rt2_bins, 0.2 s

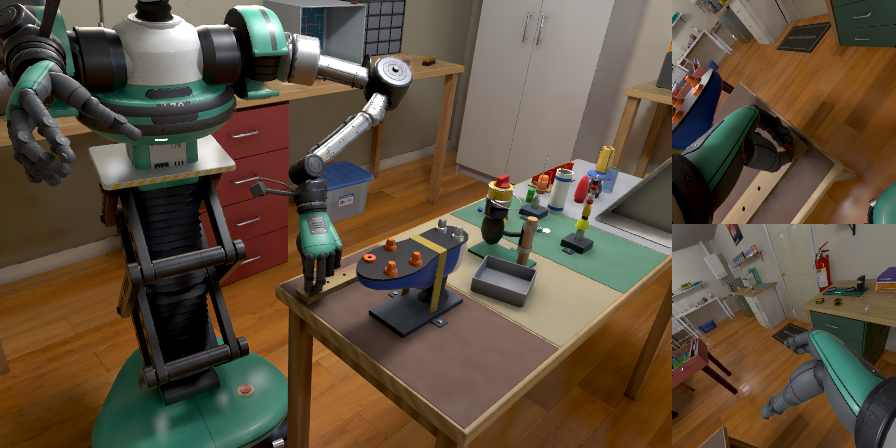R 527 -187 409, 63 56 -54, 70 -72 6, 96, tips 15 -12 123, 21 106 124, 4 106 125, -13 107 122, -28 104 102. L 387 166 32, -1 -1 -100, -98 21 1, 9, tips 15 -35 125, 23 -58 126, 6 -59 126, -10 -40 66, -21 -39 60. Base. Camera 1136 -254 614, -75 47 -46, 51 86 5

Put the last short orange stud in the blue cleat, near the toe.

0 128 128 128 128 128 128 0 128 128 128 128 128 128 128 128 128 128 128 128 128 128 128 128 128 132 128 128 128 255 128 124 126 128 130 126 128 130 126 128 128 126 128 128 127 128 128 128
